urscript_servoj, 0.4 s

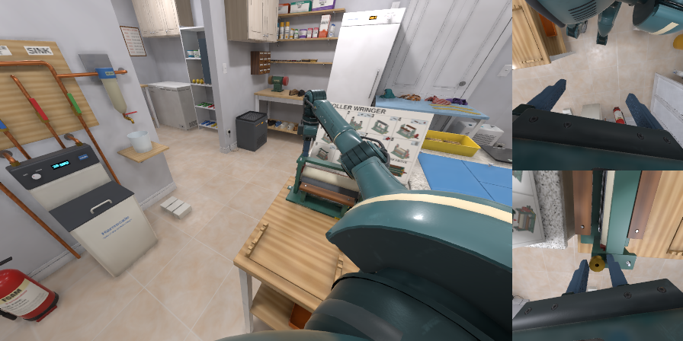R joints 67 58 -29 48 -128 109 117, 471 -620 200, 0 0 -100, -63 78 -1, 33. L joints 153 38 -101 113 -34 98 -106, 260 124 447, 0 0 -100, 0 100 0, 110. Torso joints 416. Base. Head -39 34. Camera 98 -55 542, 64 -51 -57, -62 -78 0
servoj([1.1674, 1.0177, -0.5094, 0.8292, -2.2410, 1.9047, 2.0387]) # right
rq_move(177) # right
servoj([2.6754, 0.6653, -1.7695, 1.9781, -0.5880, 1.7067, -1.8484]) # left
rq_move(0) # left
set_torso([0.416])
set_base([0.000, 0.000, 0.0000])
set_head([-0.6741, 0.6015])

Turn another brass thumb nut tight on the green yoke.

servoj([1.2052, 1.0487, -0.6252, 0.8256, -2.1483, 1.8741, 1.1434]) # right
set_base([0.000, 0.000, -0.0001])
